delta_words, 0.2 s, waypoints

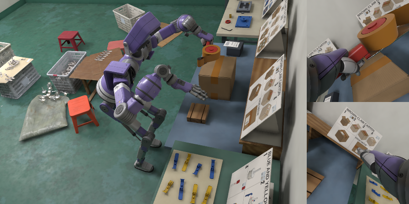R 47 1015 1108, 13 99 -5, 92 -14 -35, 30, tips 55 104 74, 27 143 97, 4 153 102, -17 145 98. L 221 1014 1556, 13 99 -5, -92 14 36, 0, tips 47 -73 96, 19 -34 104, 6 -33 71, -9 -28 72. Base. Camera 1326, -10 67 73, 99 14 0

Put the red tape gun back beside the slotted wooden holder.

R right 0 open 1t500500500i500499501m501500500r500500500 L up 1 tipnear 1t498485484i500502498m500498497r500501498 B500466499
